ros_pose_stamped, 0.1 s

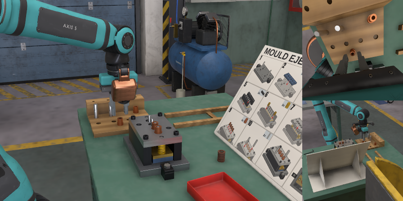R 332 190 61, 0 0 -100, 100 1 0, 29. Camera 170 -744 431, 26 91 -34, 96 -27 -1
pose: {position: {x: 0.3315, y: 0.1903, z: 0.0614}, orientation: {x: 0.702, y: 0.712, z: -0.002, w: 0.000}}
gripper: {position: 0.0287}

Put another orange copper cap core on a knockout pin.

pose: {position: {x: 0.3313, y: 0.1908, z: 0.0423}, orientation: {x: 0.702, y: 0.712, z: -0.002, w: 0.000}}
